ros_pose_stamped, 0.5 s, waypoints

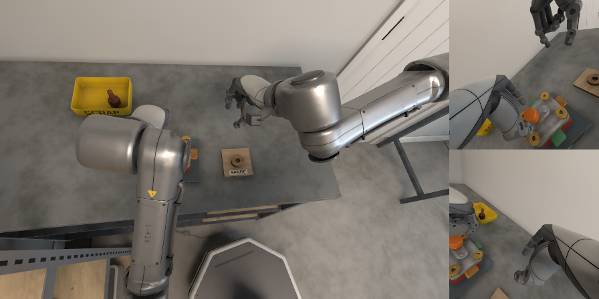R 582 24 1048, 3 17 -99, 100 2 3, 23, tips 14 24 134, 16 78 136, 7 47 80, -11 44 71. L 578 207 1001, 0 0 -100, -90 44 0, 26, tips 14 -21 133, 16 -81 136, 7 -46 79, -11 -43 70. Base. Camera 329 208 1506, 33 -26 -91, -33 -93 15
right_pose: {position: {x: 0.5816, y: 0.0244, z: 1.0480}, orientation: {x: -0.696, y: -0.713, z: -0.069, w: 0.049}}
right_gripper: {position: 0.0226}
right_thumb: {thumb_x: 0.0141, thumb_y: 0.0236, thumb_z: 0.1344}
right_index: {index_x: 0.0162, index_y: 0.0780, index_z: 0.1357}
right_middle: {middle_x: 0.0068, middle_y: 0.0469, middle_z: 0.0799}
right_ring: {ring_x: -0.0106, ring_y: 0.0436, ring_z: 0.0711}
left_pose: {position: {x: 0.5779, y: 0.2070, z: 1.0006}, orientation: {x: 0.529, y: -0.849, z: 0.000, w: 0.002}}
left_gripper: {position: 0.0259}
left_thumb: {thumb_x: 0.0139, thumb_y: -0.0214, thumb_z: 0.1333}
left_index: {index_x: 0.0161, index_y: -0.0809, index_z: 0.1356}
left_middle: {middle_x: 0.0070, middle_y: -0.0462, middle_z: 0.0791}
left_ring: {ring_x: -0.0106, ring_y: -0.0432, ring_z: 0.0700}
base: {forward: 0.0000, left: 0.0000, turn_left: 0.000}

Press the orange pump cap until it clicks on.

right_pose: {position: {x: 0.5815, y: 0.0251, z: 1.0480}, orientation: {x: -0.694, y: -0.715, z: -0.069, w: 0.051}}
right_gripper: {position: 0.0225}
right_thumb: {thumb_x: 0.0143, thumb_y: 0.0238, thumb_z: 0.1344}
right_index: {index_x: 0.0159, index_y: 0.0787, index_z: 0.1355}
right_middle: {middle_x: 0.0067, middle_y: 0.0471, middle_z: 0.0792}
right_ring: {ring_x: -0.0106, ring_y: 0.0436, ring_z: 0.0712}
left_pose: {position: {x: 0.5780, y: 0.2071, z: 0.9822}, orientation: {x: 0.532, y: -0.847, z: 0.001, w: 0.002}}
left_gripper: {position: 0.0240}
left_thumb: {thumb_x: 0.0140, thumb_y: -0.0221, thumb_z: 0.1342}
left_index: {index_x: 0.0163, index_y: -0.0786, index_z: 0.1357}
left_middle: {middle_x: 0.0071, middle_y: -0.0470, middle_z: 0.0807}
left_ring: {ring_x: -0.0105, ring_y: -0.0432, ring_z: 0.0703}
base: {forward: 0.0000, left: -0.0001, turn_left: 0.000}
